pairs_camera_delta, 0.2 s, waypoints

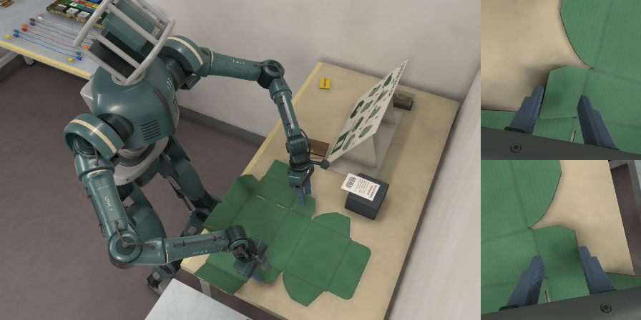R 65 344 1421, 37 60 71, -50 77 -39, 44. L 226 125 1597, 20 83 53, -48 55 -69, 44. Base. Camera 1361, -4 -64 -77

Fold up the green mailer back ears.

R: position x=-10 y=+19 z=-3 rotation rx=+7.2 ry=+3.3 rz=-3.1 | L: position x=+10 y=-8 z=+19 rotation rx=-7.1 ry=-2.8 rz=+2.7 grip=+2 | base forward=+0 left=+0 turn_left=+0.0
